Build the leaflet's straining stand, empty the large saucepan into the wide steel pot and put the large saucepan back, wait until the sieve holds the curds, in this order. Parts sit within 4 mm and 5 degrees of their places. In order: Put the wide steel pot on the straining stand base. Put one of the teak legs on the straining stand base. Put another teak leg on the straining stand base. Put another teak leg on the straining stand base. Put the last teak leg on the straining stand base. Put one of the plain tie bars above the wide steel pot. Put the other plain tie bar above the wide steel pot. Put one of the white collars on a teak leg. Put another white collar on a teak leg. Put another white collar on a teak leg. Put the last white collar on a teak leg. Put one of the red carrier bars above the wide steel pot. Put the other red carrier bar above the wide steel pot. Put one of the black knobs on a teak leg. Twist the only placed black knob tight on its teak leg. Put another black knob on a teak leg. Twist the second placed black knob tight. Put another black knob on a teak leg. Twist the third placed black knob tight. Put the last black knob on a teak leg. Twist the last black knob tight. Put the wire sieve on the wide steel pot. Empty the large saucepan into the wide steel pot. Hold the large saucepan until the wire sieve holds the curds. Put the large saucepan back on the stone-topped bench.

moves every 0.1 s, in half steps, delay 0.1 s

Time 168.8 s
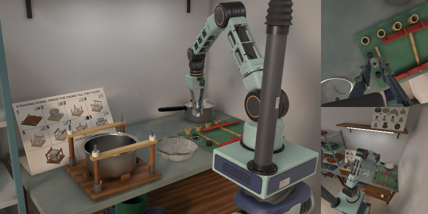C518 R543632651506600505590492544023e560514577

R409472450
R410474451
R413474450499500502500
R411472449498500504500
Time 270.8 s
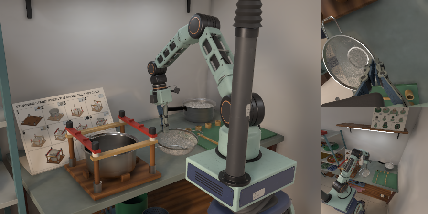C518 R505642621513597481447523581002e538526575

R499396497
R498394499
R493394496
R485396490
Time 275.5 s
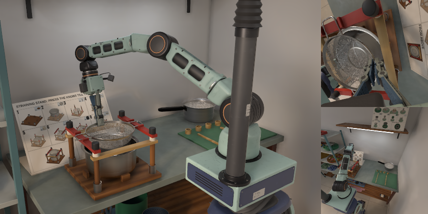C518 R437621585519595474447532578002e500541560

hold
hold
R500502500
R500502500502500501519
hold
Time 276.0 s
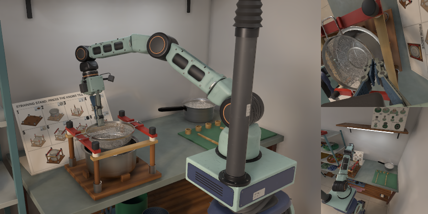C518 R437622585519595474447532578002e500542561

hold
hold
hold
hold
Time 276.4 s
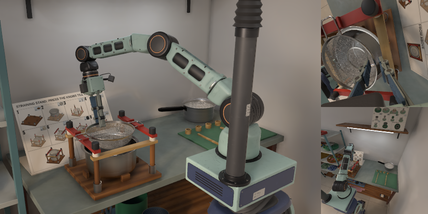C518 R437622585518595474447532579025e500541561

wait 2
R498490504
R495476506
R491460509
R490450511
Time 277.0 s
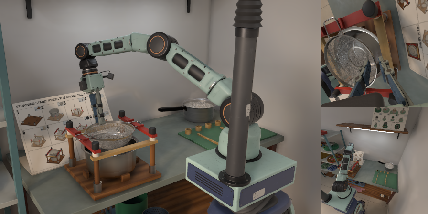C518 R437618586518595474447532579025e500541560

R493444510
R497446505
R499458502
R500472500
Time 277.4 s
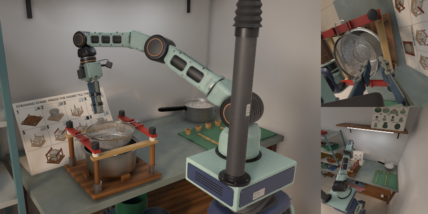C518 R436607587518595474447531579025e498543560

R500488500
R500496500
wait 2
B500499500
B499496500
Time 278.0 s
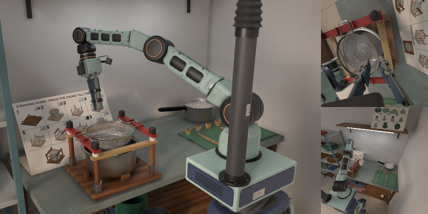C518 R435604588518595474447532579025e497544559

B498492500
B497487500
B496482500
B495478501
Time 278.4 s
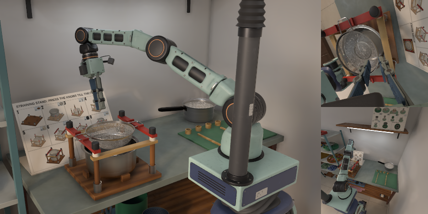C518 R438604589519595474447532579025e500544560

B494475501
B494472500
B493469500
B492467501
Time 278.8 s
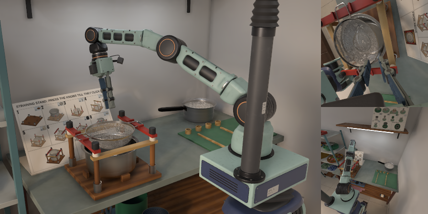C518 R448604592519595474447532579025e510544564

B492464501
B492463501
B492462500
B491462500
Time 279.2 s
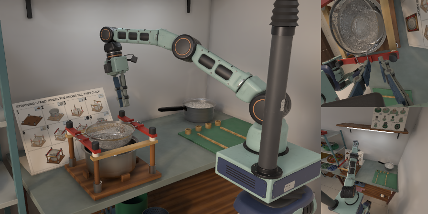C518 R463604598519595474447532578025e524544570

B491463501
B491463501
B492464501
B493466500
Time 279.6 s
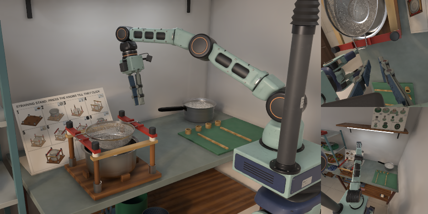C518 R478604604519595474447532578025e540544576

B493469500
B493472500
B494475501
B495479501
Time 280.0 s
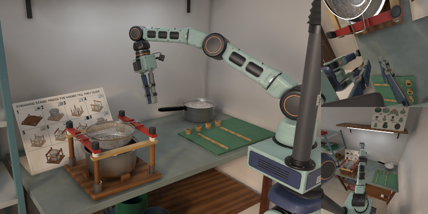C518 R491604609519595474447532578025e553544581

B496483500
B497486500
B498490500
hold
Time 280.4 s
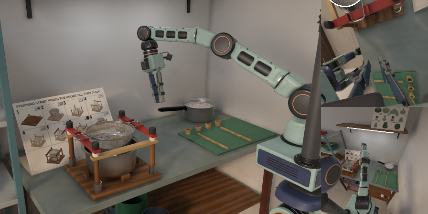C518 R499604612519595474446532578025e560544584

hold
hold
hold
hold
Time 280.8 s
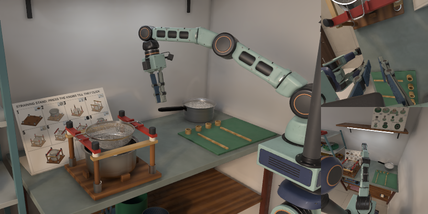C518 R499604613519595474446532578025e561544585

hold
R499500502
R496504509502500505500
R488510519505500512504
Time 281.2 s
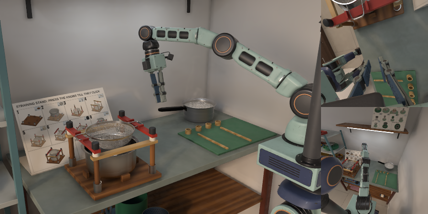C518 R499604613518595475446531578025e561545585

R481516533509502518500
R476524544513504524507
R473532556514504529500
R474534561517504533504
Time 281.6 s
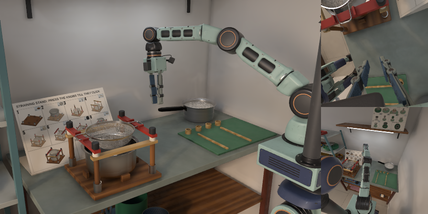C518 R495609621504598482444517581032e566539587

R476536566519504534500
R480536568520506532503
R483534570521506530500
R486534569523508531503
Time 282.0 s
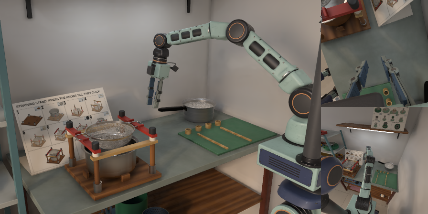C518 R491617635481598495445493584039e575532590

R492532570525508530500
R496532572526508528503
R501530574527510527500
R508530573527510527500
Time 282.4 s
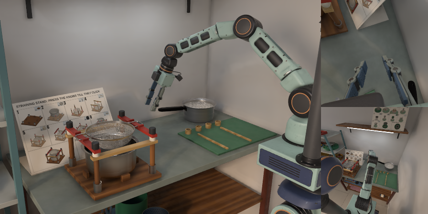C518 R489624650461591514454468583046e582528592

R514528571528510525500
R518524571529510523500
R523524571530512521500
R528522570531512520503
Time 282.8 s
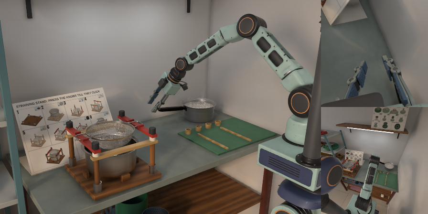C518 R492629665448578535468444577046e586527594

R531518564531512518500
R536516562530514515500
R541514561531514513500
R545512558534514512500
